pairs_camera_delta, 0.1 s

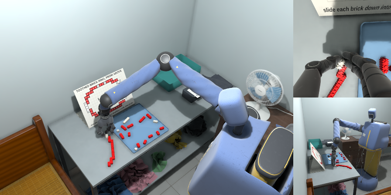R -286 250 1911, -7 71 70, 82 -36 44, 8, tips 0 -16 177, 15 9 178, -15 18 179. Base. Camera 2320, 3 -72 -69

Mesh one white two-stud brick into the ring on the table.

position x=+0 y=+3 z=+3 grip=-8 thumb thumb_x=+0 thumb_y=+3 thumb_z=-1 index index_x=+0 index_y=+1 index_z=+0 middle middle_x=+0 middle_y=-5 middle_z=-2 | base forward=+0 left=+0 turn_left=+0.0
